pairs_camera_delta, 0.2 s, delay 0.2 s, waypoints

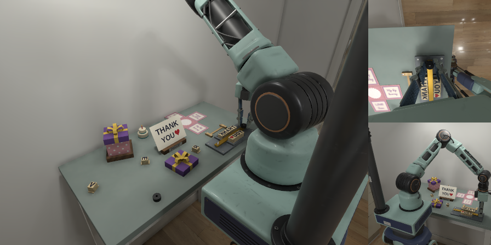R 269 -1 954, 3 86 51, 83 26 -49, 25. Base. Camera 1358, -3 -86 -51

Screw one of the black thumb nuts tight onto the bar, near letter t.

position x=+1 y=+0 z=-2 rotation rx=+0.0 ry=+4.9 rz=+3.0 grip=-25
